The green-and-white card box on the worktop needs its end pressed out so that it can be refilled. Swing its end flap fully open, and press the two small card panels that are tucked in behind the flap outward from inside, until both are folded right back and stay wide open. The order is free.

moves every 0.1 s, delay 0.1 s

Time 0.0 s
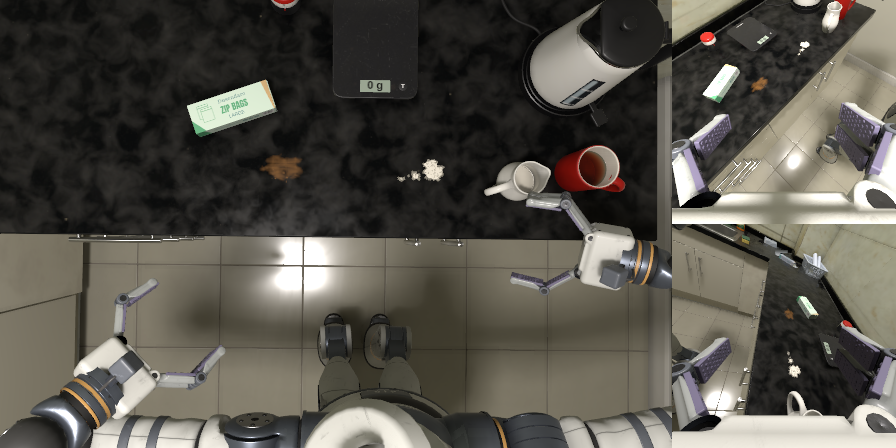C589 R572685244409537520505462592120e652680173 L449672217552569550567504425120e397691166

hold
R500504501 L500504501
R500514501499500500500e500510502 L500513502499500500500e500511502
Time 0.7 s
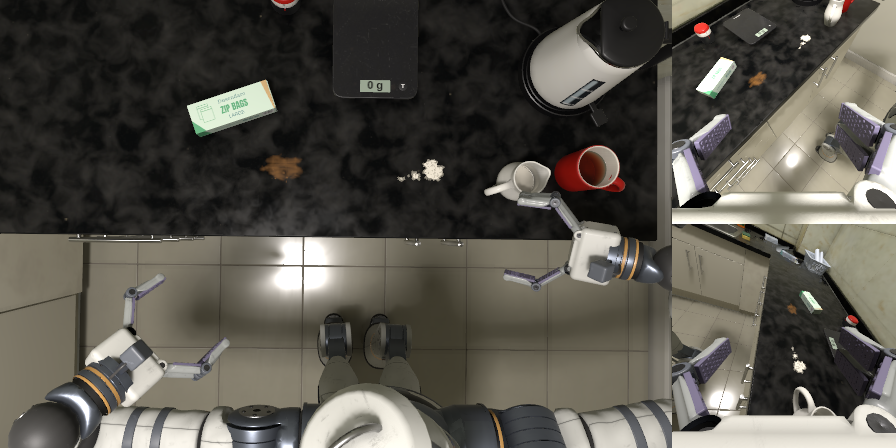C589 R572694245409538519505464593120e652688174 L449681218552570549567502426120e397700167

R500516499501500500500e501521500 L500517498501500500500e500519503
R500514499e501520500 L500515499e500517502
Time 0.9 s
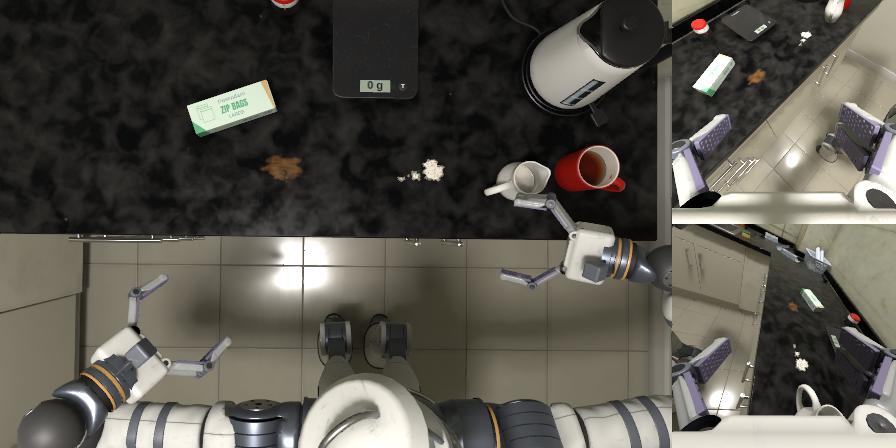C589 R572698245409538519505464593120e652692174 L449684218552570549567503426120e397704168

R500509499e500518501 L500511499501500500500e500514502
R500504499501500500500e500514502 L500505499e499507502
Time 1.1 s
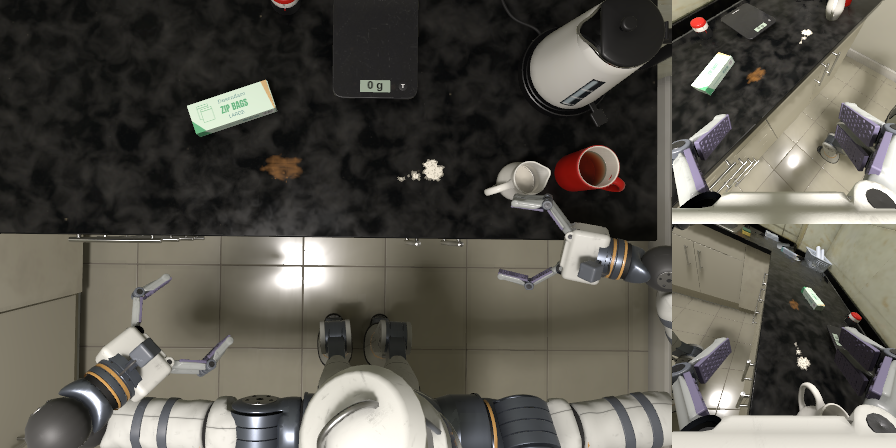C589 R572700245409538520505463593120e652696174 L448687218552570549567503426120e397707168

hold
L500499499
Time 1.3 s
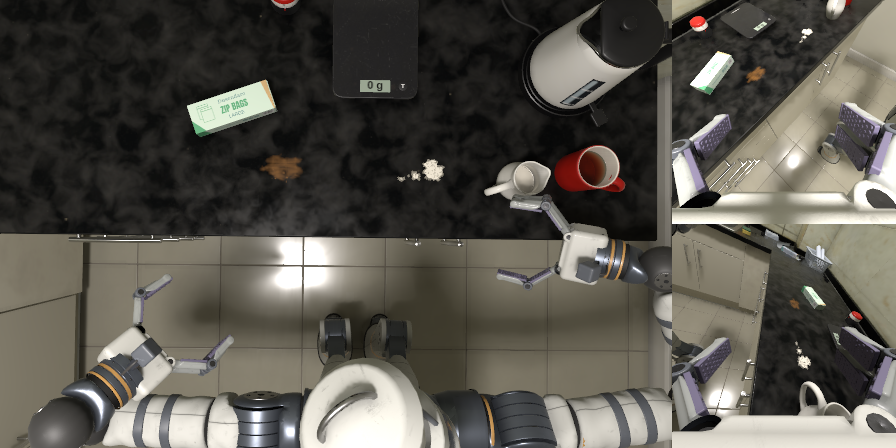C589 R572700244409537520505462592120e652698174 L449687217552570550567503426120e397707168

hold
hold
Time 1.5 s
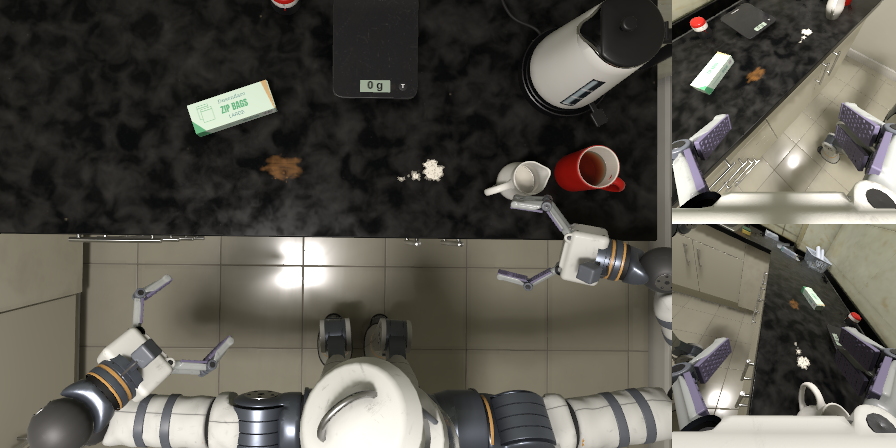C589 R572700244409537520505462592120e652697174 L449686217552570550567503426120e397707168

R490502506499500500500 L501503513501497500460
R478503512497500500500 L502506528501493500460
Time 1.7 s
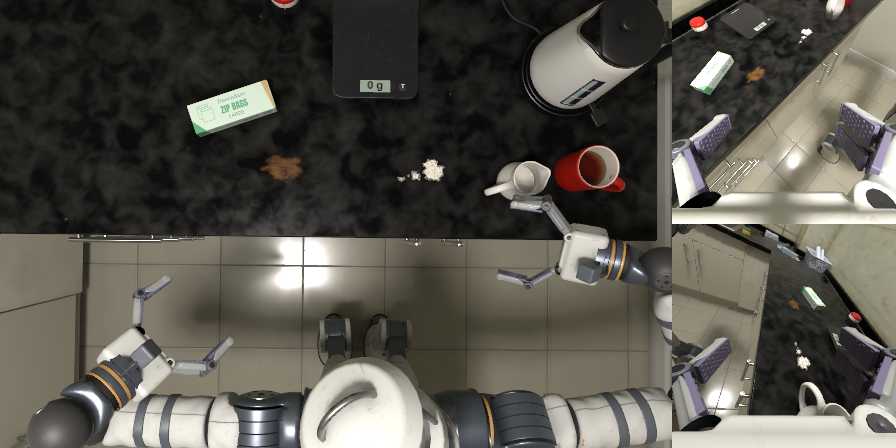C589 R572700245409537520505462593120e652697175 L449687218551570550567504426120e397707168

R465506519495500499500e491483531 L502510544501488500460
R459507523495500499500e487485539 L502512553501485500500
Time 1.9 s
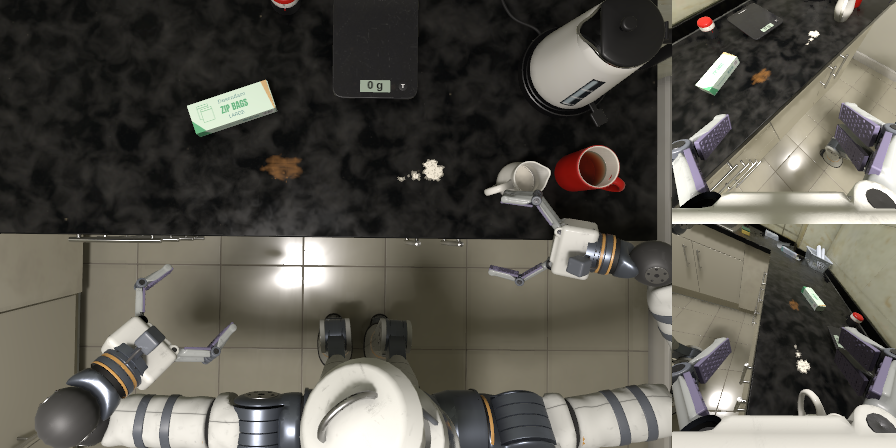C589 R566701248410539518504465594120e651693180 L449688226548570554572504431119e397705169

R454508525494500500500 L502513557502484500500
R453508526494501500500 L502514559503484500470
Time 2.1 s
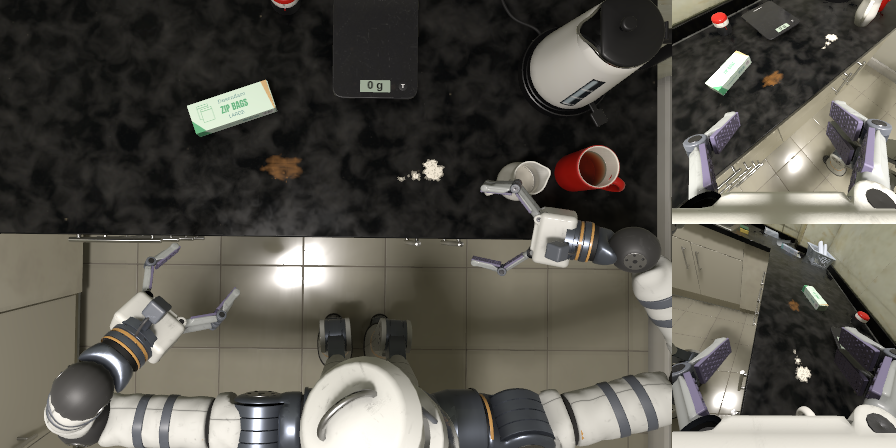C589 R557702253410540516504469595120e647690189 L450691237542570558579504439081e397702170

R452509526494501500500 L502515559503483500500
R453509525494501499500 L502515558503483501500
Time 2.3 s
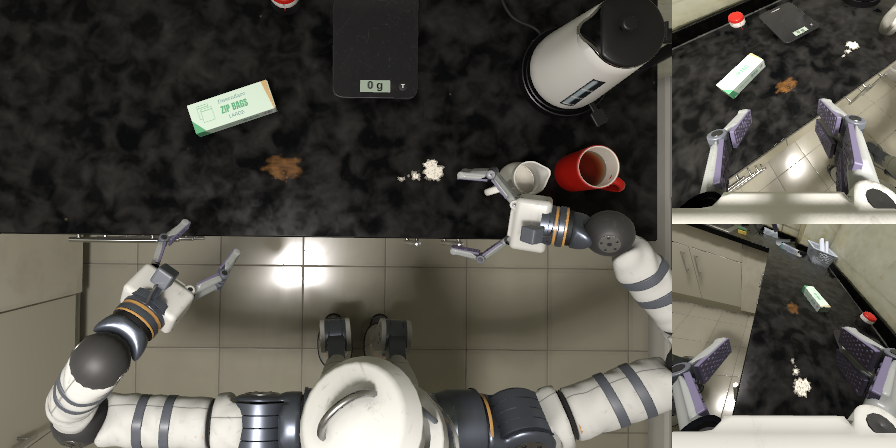C589 R548704258410541515504473596120e643686197 L450694248535569563585505447080e397698172

R453510525495501499500 L502515558503483501500
R453510525495502499500 L502516558503483500500
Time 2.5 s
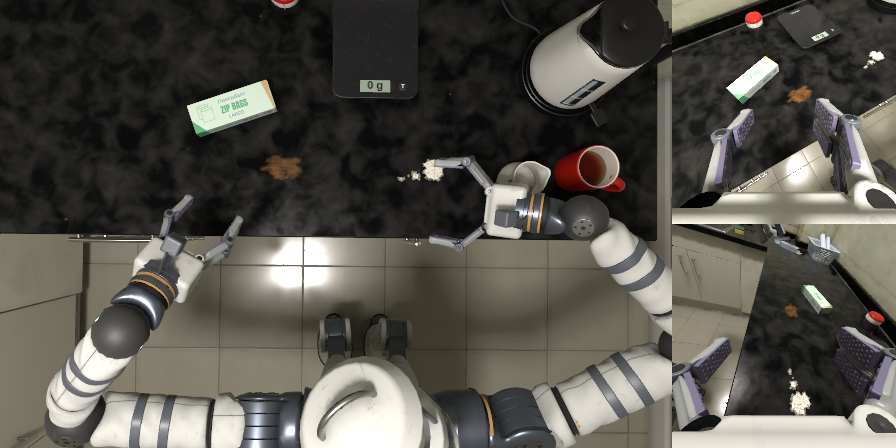C589 R540705263410542513503477597120e637683205 L451696259528569567590506457075e399692176

R452510525494502500500 L501517558503483500500
R453511525494501500500 L501518557503484500500
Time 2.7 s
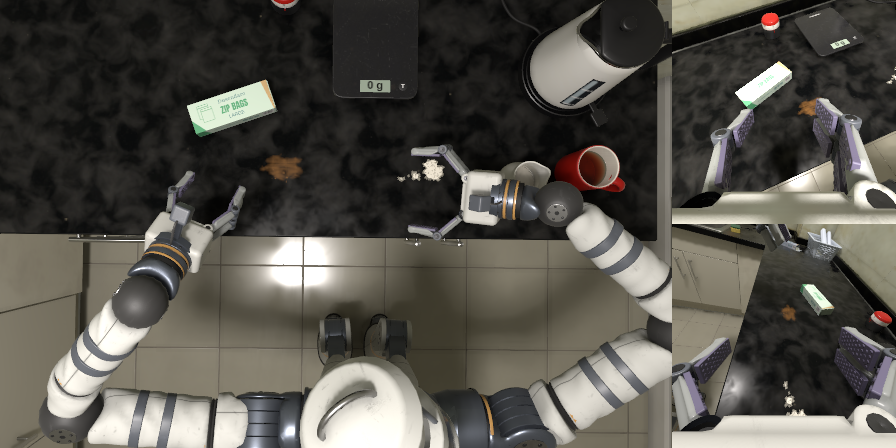C589 R531707268411543512504481598120e630681213 L452700270520568570594506467075e401686180

R453511524494501500500 L501519557503484500500e518476536
R453512524495501500500 L501519556503484500500e520482540
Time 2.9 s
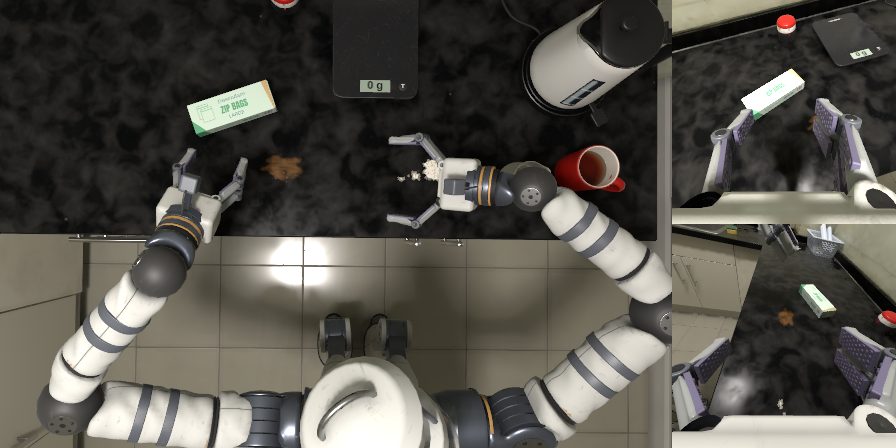C589 R522710272411544510504485599120e621680220 L452703281512568573597507477075e404680187

R453512523495502500500 L501521555503483500500
R453513523495501499500 L501521555503483500500
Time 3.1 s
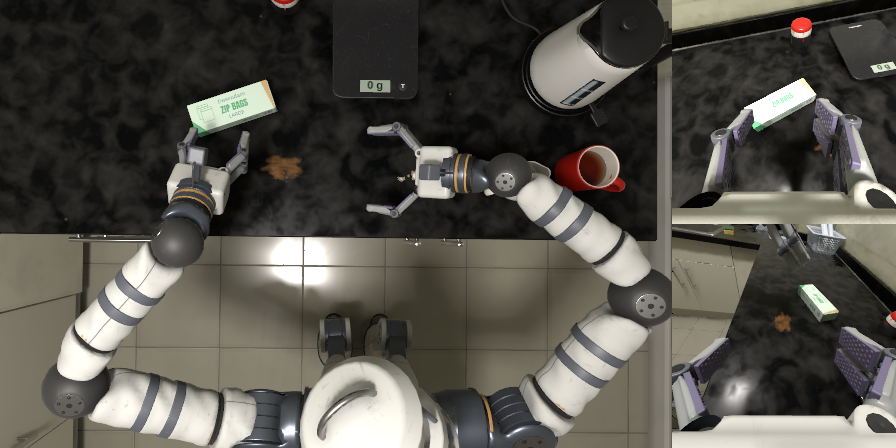C589 R513712277411544509504488599120e613681225 L452707291504567574599507487075e409677195

R453514523494501499500 L501523555502484501500
R454514522494501499500 L500523553503485501500e532501546
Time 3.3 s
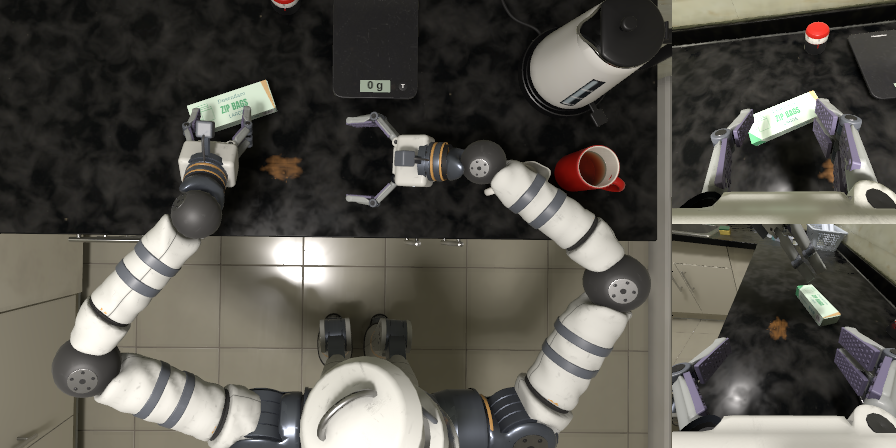C589 R504714281411546507504493600120e603682230 L452711302496567575600508498075e415675204

R456514520495502500500 L500523549503485501500e530511544
R460513518496502500500 L500522544503486500500e528518540
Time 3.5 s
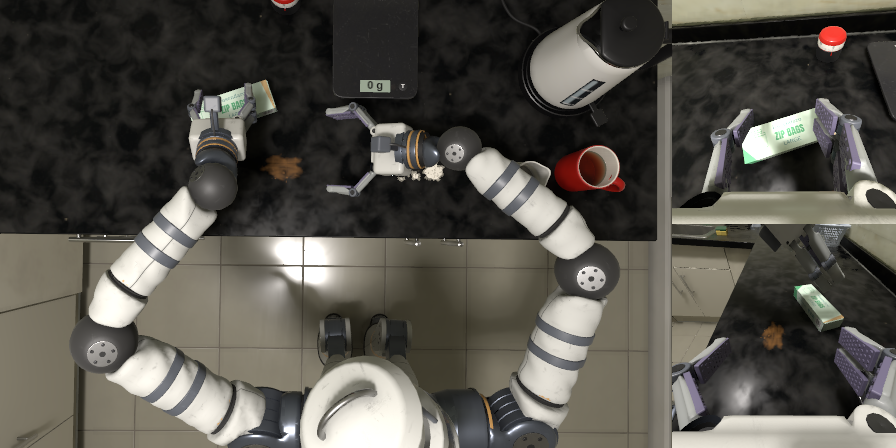C589 R496717285412547505504497600120e593685234 L452716311488566574599508508075e421676212

R468511514497502500500 L500518535502489500500e524516531
R477509511497501500500 L500514525502492500500e518514522
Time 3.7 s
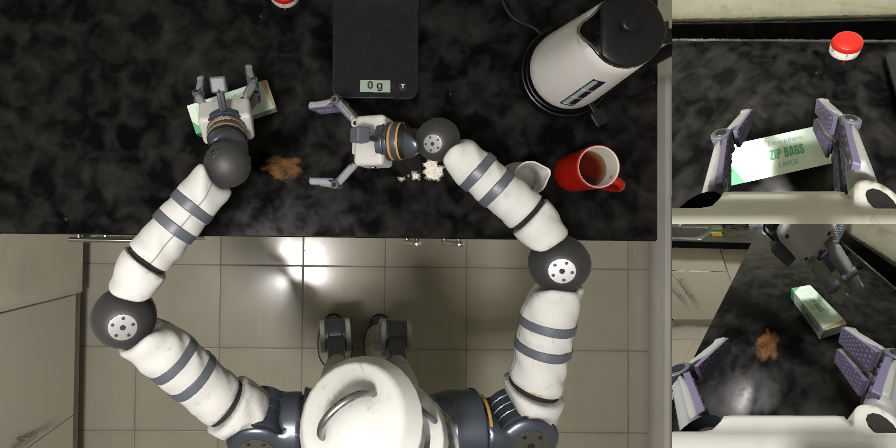C589 R489719288412547504504499600120e585687236 L453720319482565574598508516075e427679219

R487504506 L500507514e510508512
Le504505506
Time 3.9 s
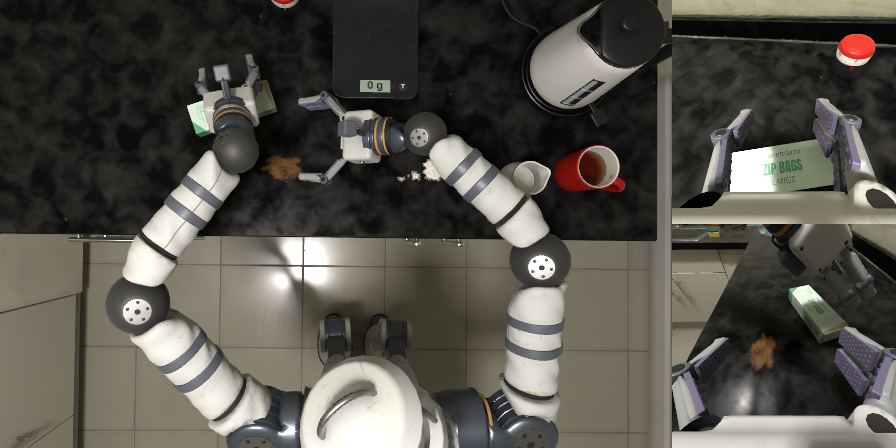C589 R486720290412547503504501600120e580689236 L453721322480565574598508520075e429681222

hold
hold
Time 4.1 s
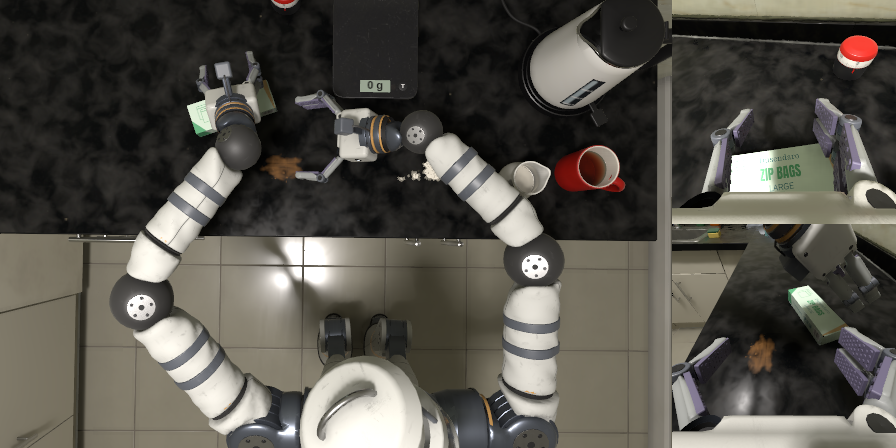C589 R486720290412547504505501600120e580689236 L453721322480564574598508520075e429682222

hold
L499509500
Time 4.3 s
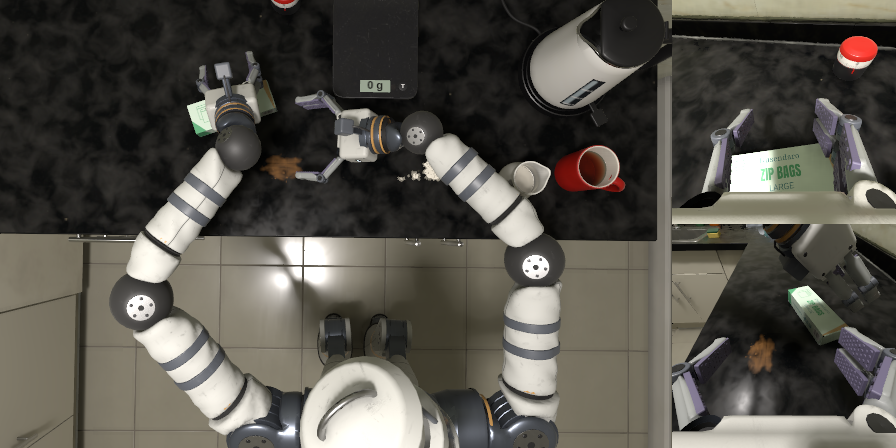C589 R486720290412547504505500600120e580689236 L453722322480564574598508520075e429682222

R500501501 L499517500
R499501502 L499521500
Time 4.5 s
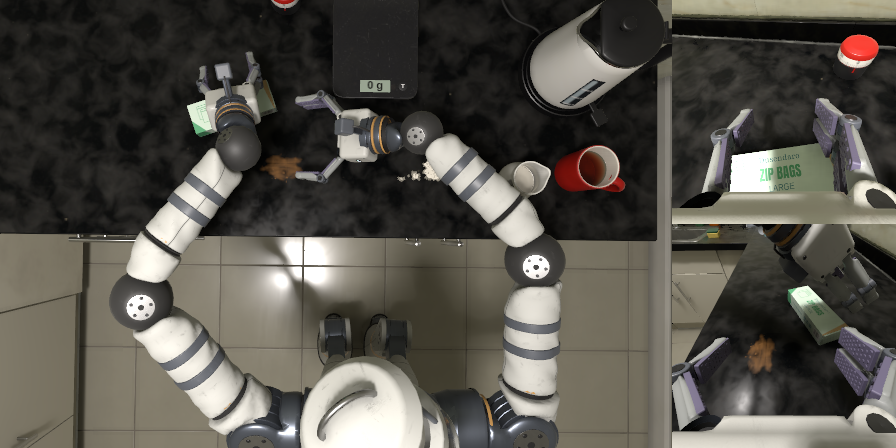C589 R486720290412547504505500600120e580689236 L452724322480564574598508520075e429683222

R499502503 L500517500
R499501502 L501510496500502500500
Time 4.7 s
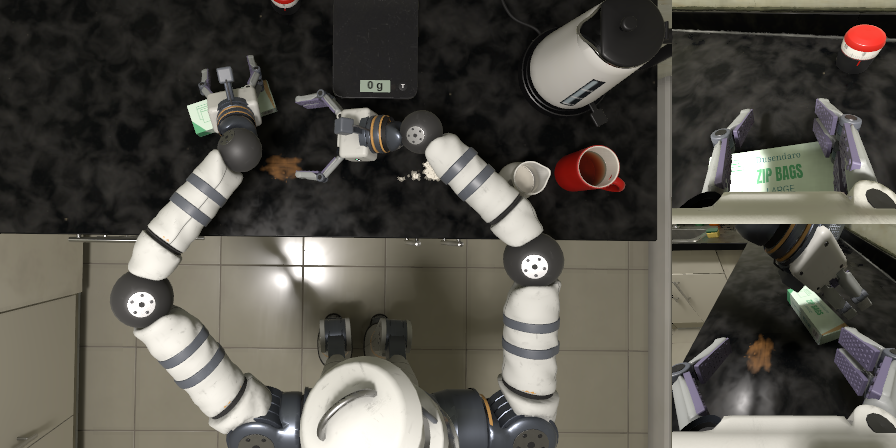C589 R486721291412547504505500600120e579689236 L452728322480564574598508520075e428684223

L503504490500505500500
R499500501 L505500485500509500500
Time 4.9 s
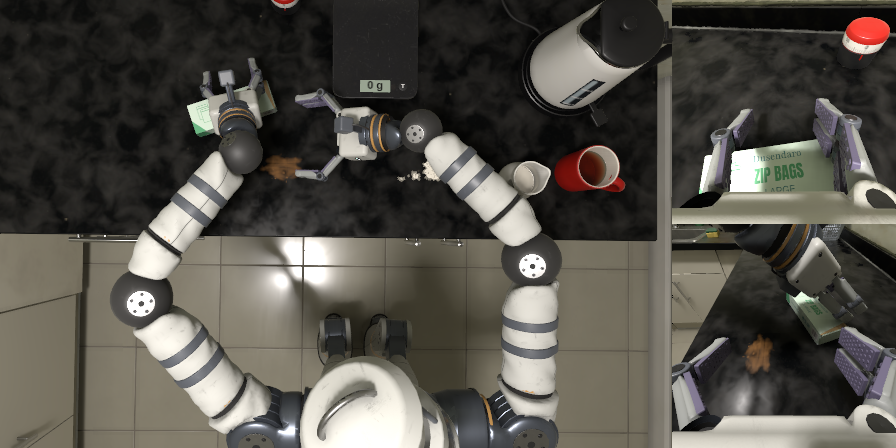C589 R485721291412547504505500600120e579690236 L453729321482564575598508518075e427685221

L505501483499510500500
L504502484499510500500
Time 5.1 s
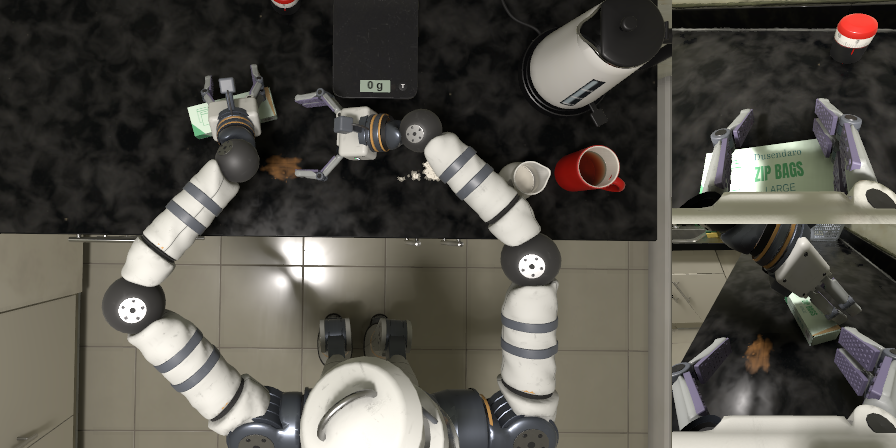C589 R485721291412547504505500600120e579690236 L454729318487564576599508511075e423685219

L503500486499508500500
L502493491499506501500
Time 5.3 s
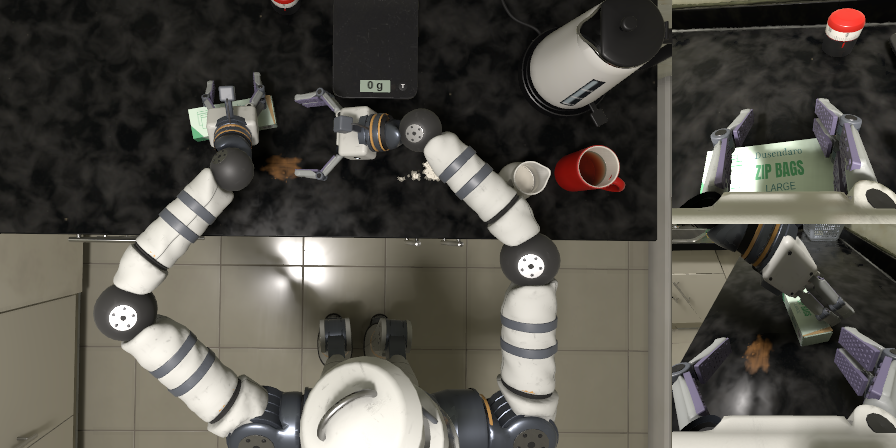C589 R485721291412547504505500600120e579690236 L455728315491564576600507505075e420685216

R499500500 L500486496500502500500
R494502498 L497486493500498497500
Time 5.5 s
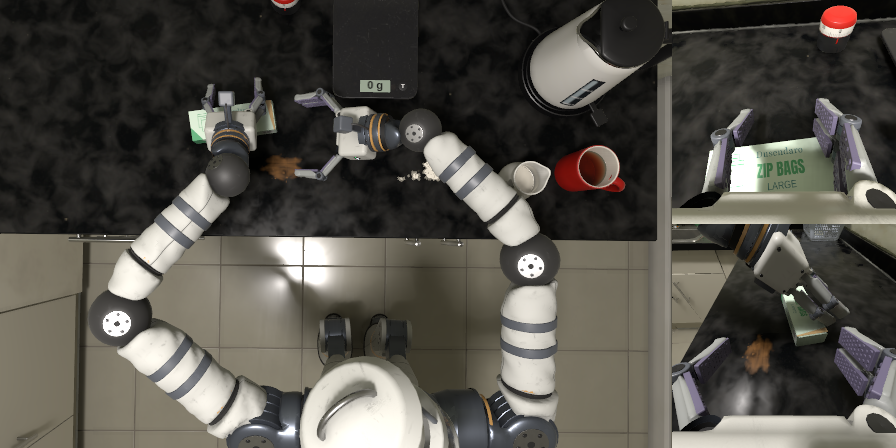C589 R485721291412547504505500600120e579690236 L455726314493564576600508503075e420684215

R487504496 L494492485501494493500
R478507494 L492498475501491489500
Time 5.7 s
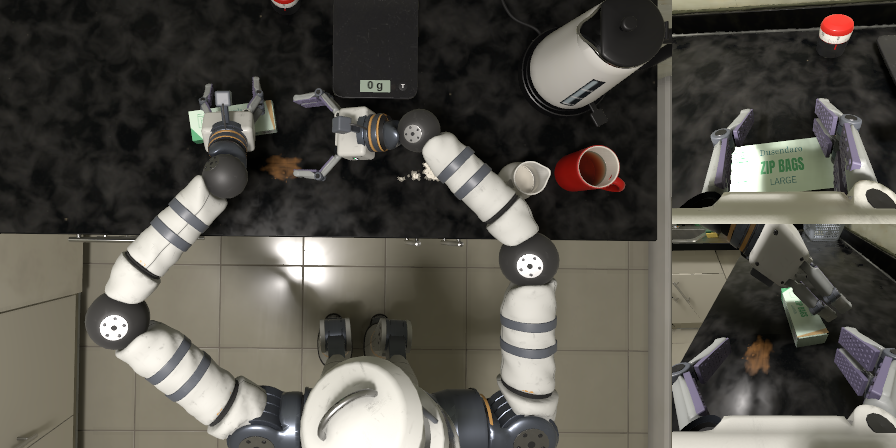C589 R483722290412547504505500600120e577690236 L454724311493564576600504507075e418684213

R474508493 L491500470501489487500
R477507494 L492500474501490489500
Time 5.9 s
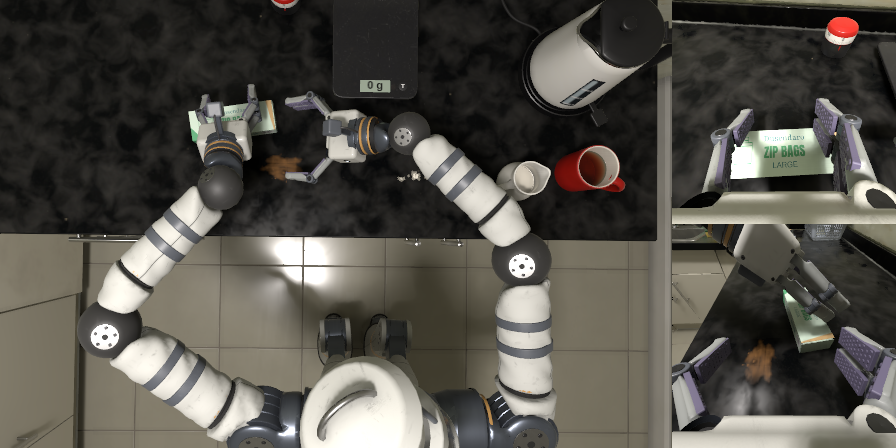C589 R478723289412547504505501600120e573691236 L452724306493564577599495513075e414685209

R484505496 L493500481501493492500
R493503499 L496500491
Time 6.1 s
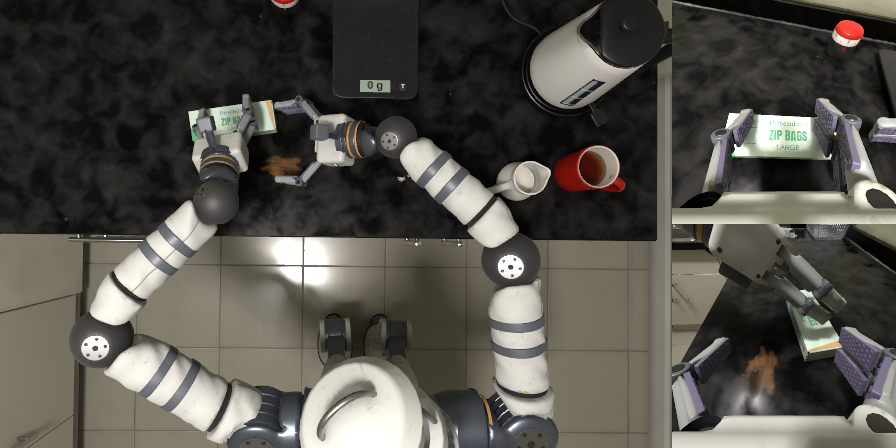C589 R475724288412547504505500600120e571692236 L451724302492564577598489518075e411686206

L499500496
hold
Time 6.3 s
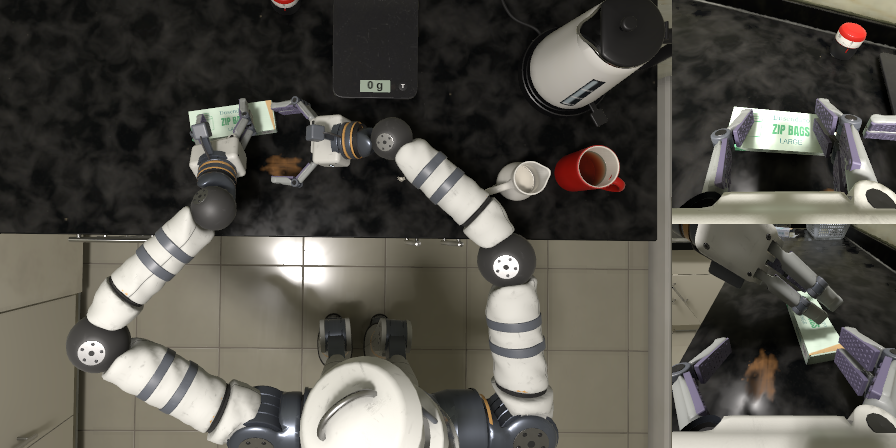C589 R474725288412547504505500600120e570692236 L450724301493564577597488519075e411687205

R500500500
hold
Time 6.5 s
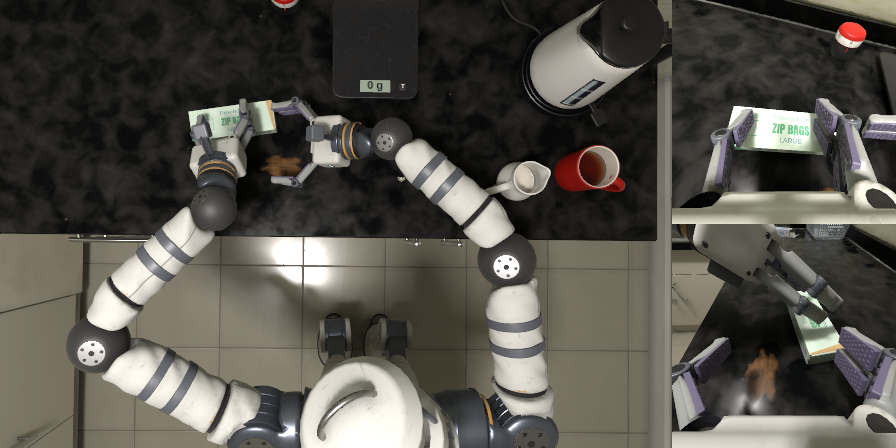C589 R474725288412547504505500600120e570692236 L450724301493564577597488519075e411687205

R497502495501500499500 L498503501
R492506487501499499500 L495508501499500499500
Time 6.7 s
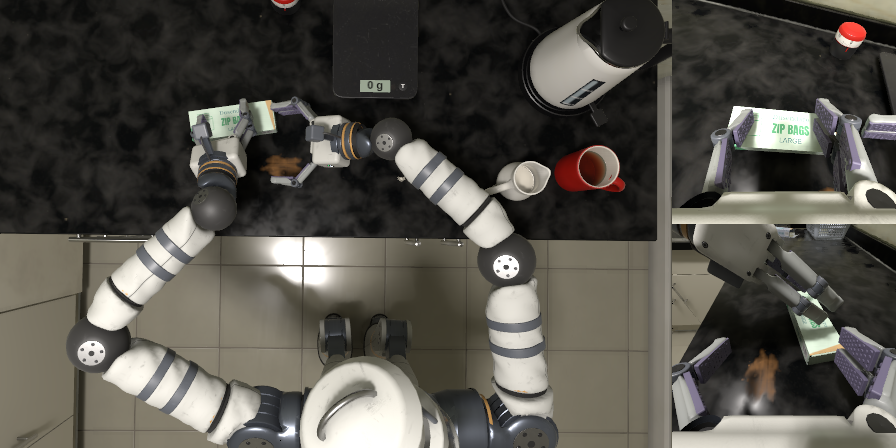C589 R474725288412547504505500600120e570692236 L450724301493564577597488519075e411687205

R489508484 L494511501
R491508488500499500500 L496511500
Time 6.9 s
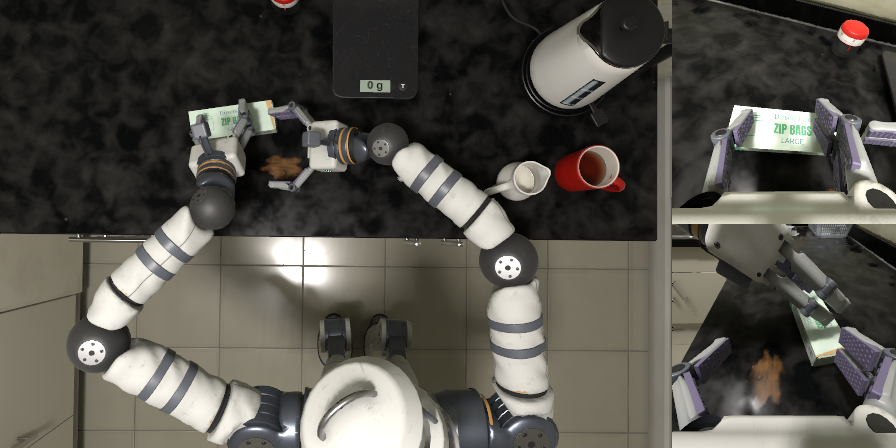C589 R471726284412547504504499600120e571691236 L449726301493565576597488519075e410688205

R495505495 L499509500
R498504498 L500507500
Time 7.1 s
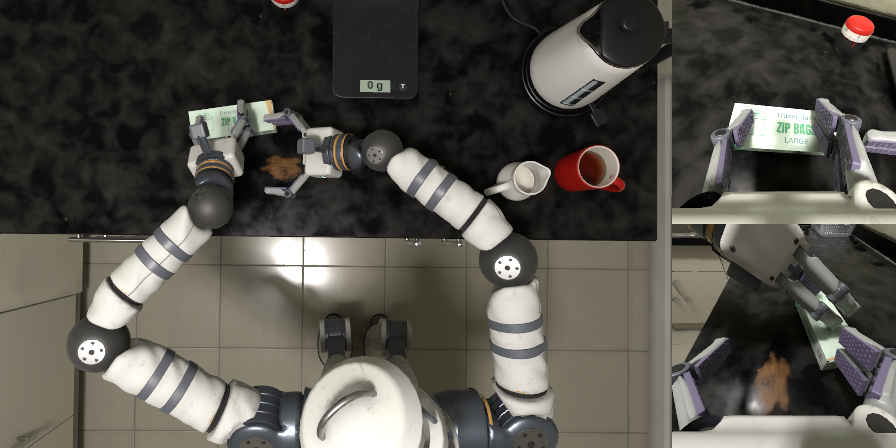C589 R470728283412547504504499600120e570691236 L449728301493565576597488519075e410688205

R498503499 L500505500
R498503500
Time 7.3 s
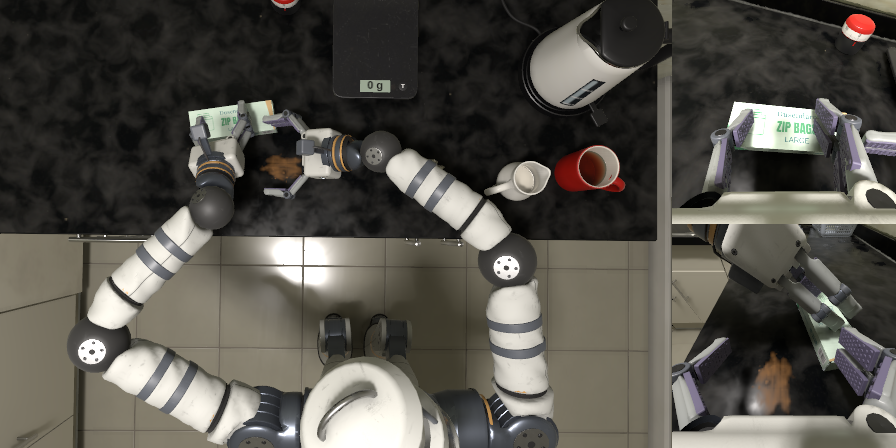C589 R470728283412547504504499600120e570692236 L449728301493564576597488519075e410689205

R498503501
R499503501
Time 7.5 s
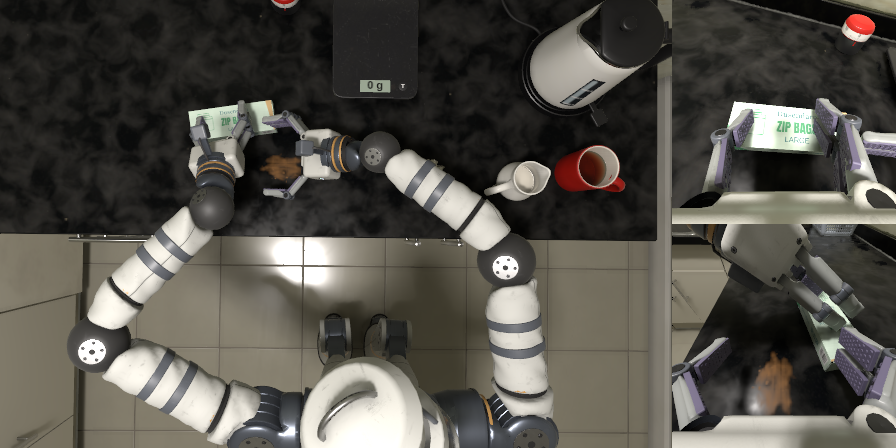C589 R470729283412547504504500600120e570692236 L449728301493564577597488519075e410689205

R500503500
R501503500
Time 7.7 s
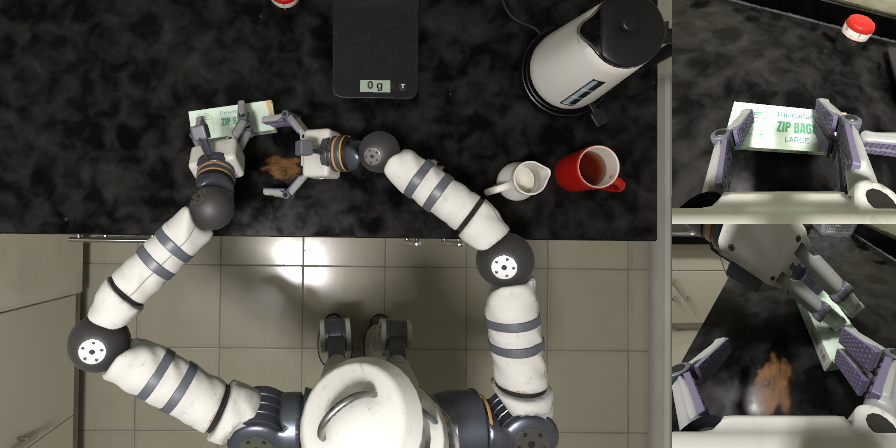C589 R470729283412547504504499600120e570692236 L449728301493564577597488519075e410689205

R502502500
R503501501
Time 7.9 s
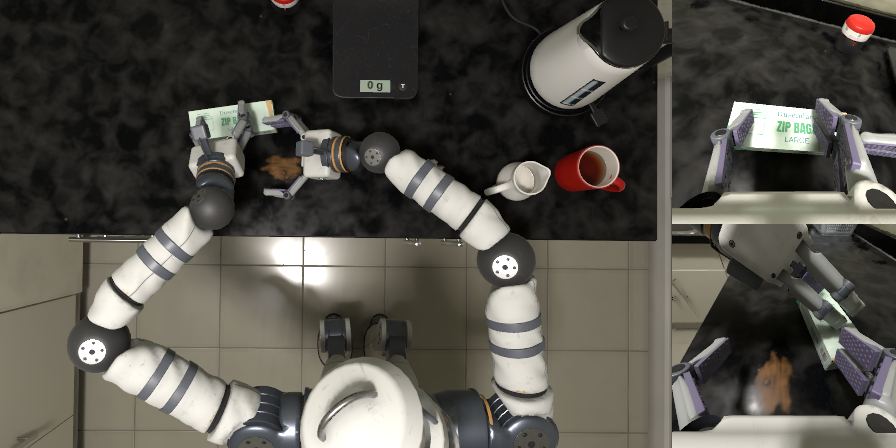C589 R470729283412547504504499600120e570692236 L449728301493564577597488519075e410689205

R504501501
R505502502
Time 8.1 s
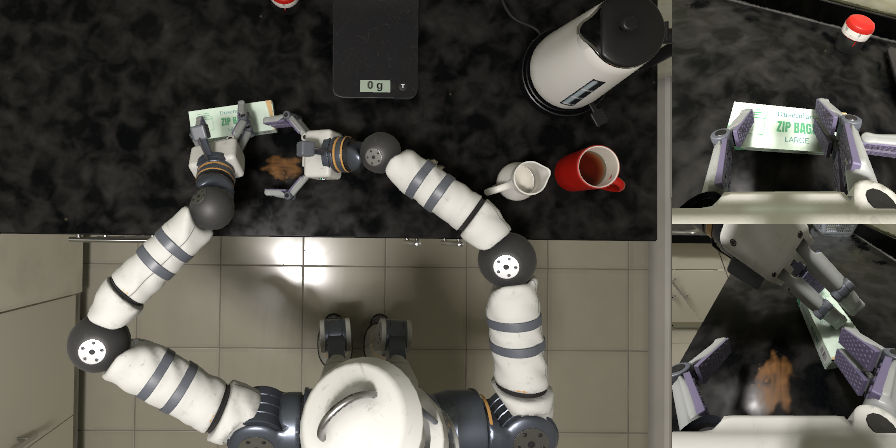C589 R471729283412547504504499600120e571692236 L449728301493564577597488519075e410689205

R506502502
R506502502
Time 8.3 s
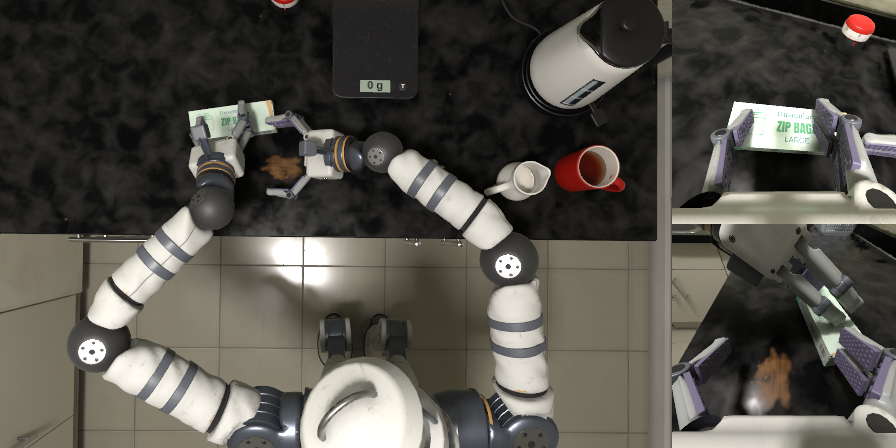C589 R472730283412547504504499600120e572692236 L449728301493564577597488519075e410689205

R506503501
R507504501e507506502
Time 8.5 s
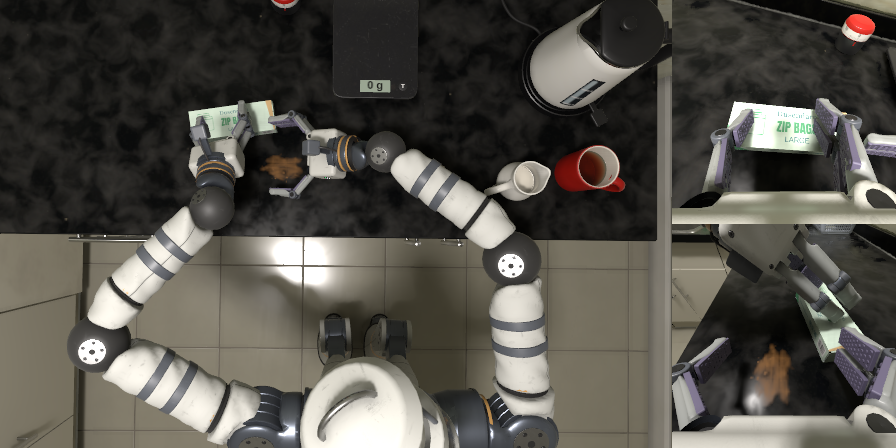C589 R473730283412547504504499600120e573693236 L449728301493564577597488519075e410689205

R507506502e507506502
R506507502 Le501497500
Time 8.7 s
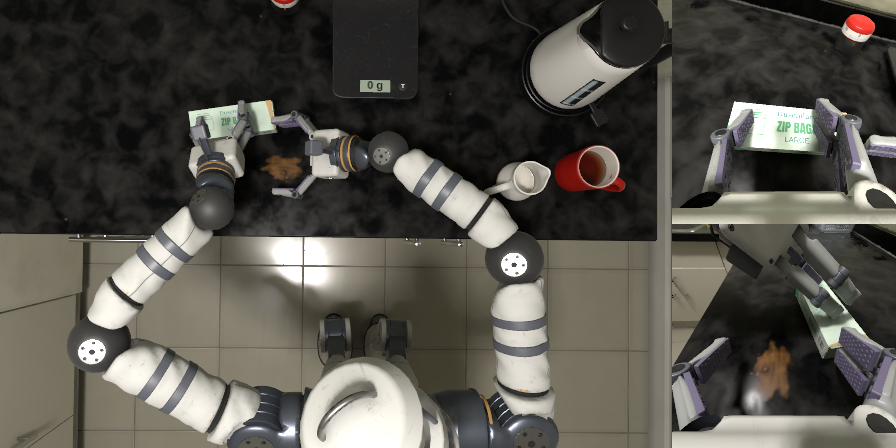C589 R475731284412547504504499600120e575694237 L449728301493564577597488519075e410689205

R504508501
R504507501
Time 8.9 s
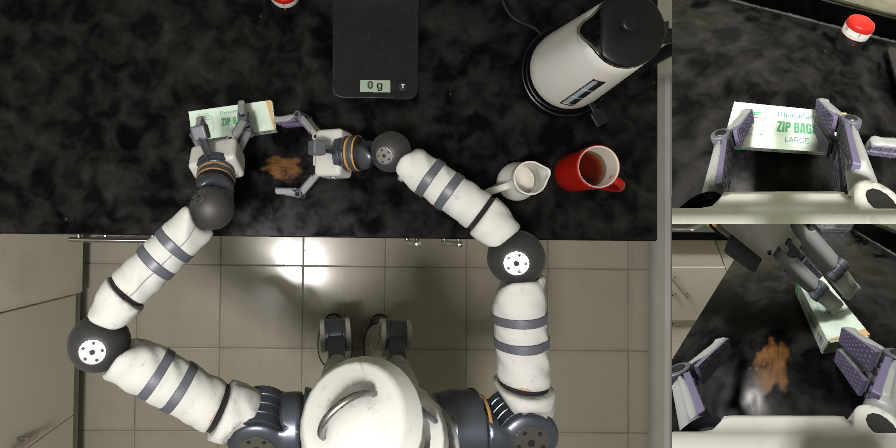C589 R475732284412547504504499600120e575694237 L449728301493564577597488519075e410688205

R504508501
R503508501
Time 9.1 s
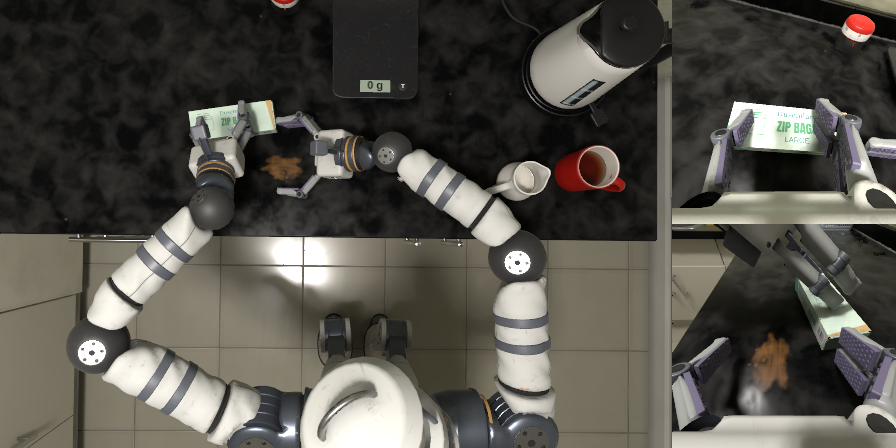C589 R476734284412547504504499600120e576695237 L449728301493564577597488519075e410688205

R502506499
R501504497
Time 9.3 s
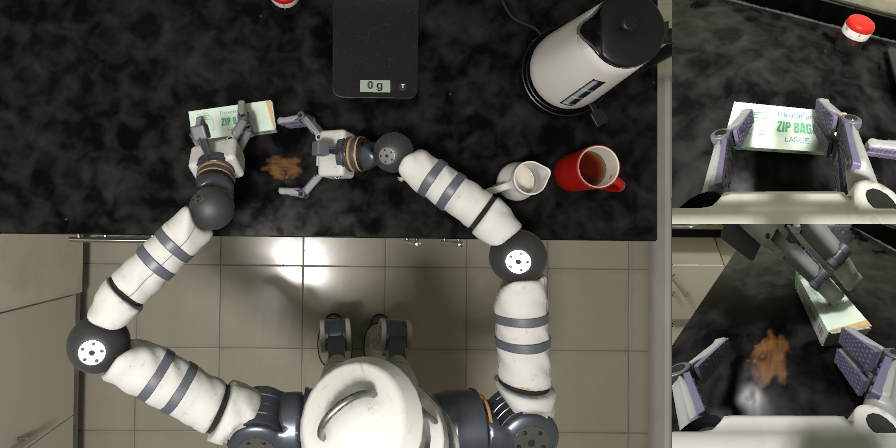C589 R477735284412547504504499600120e576696237 L449728301493564577597488519075e410688205

R501501491
R502500484
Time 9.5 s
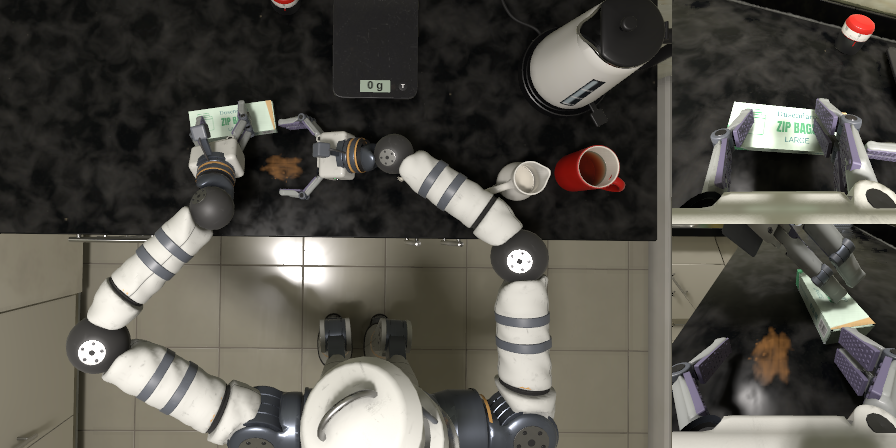C589 R477736282412547504504499600120e578695237 L449728301493564577597488519075e410688205

R502497481
R501492484
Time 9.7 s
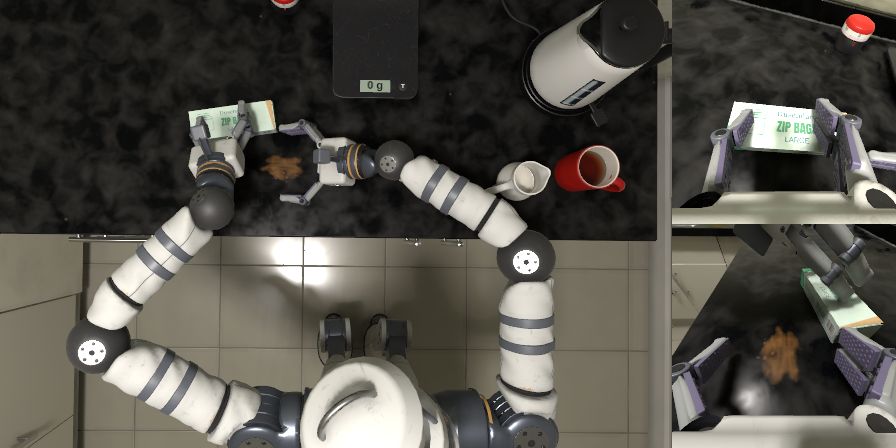C589 R477735279412547504504499600120e580693237 L449728301493564577597488519075e410688205

R497486493
R493481504499501501500
